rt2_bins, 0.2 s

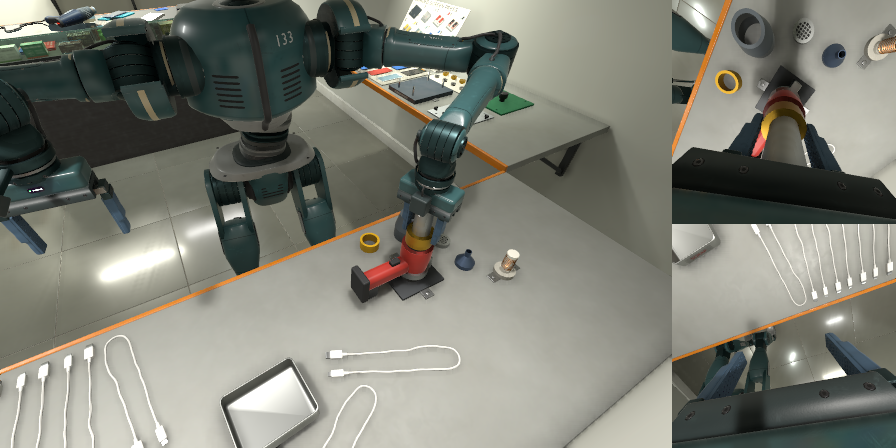R 333 -347 268, 0 0 -100, 0 -100 0, 110. L 431 234 151, -1 1 -100, 88 47 -1, 57. Base. Camera 824 -105 642, -67 26 -69, 37 93 -1

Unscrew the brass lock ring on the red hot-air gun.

0 128 128 128 128 128 128 0 128 128 128 128 126 216 150 128 128 128
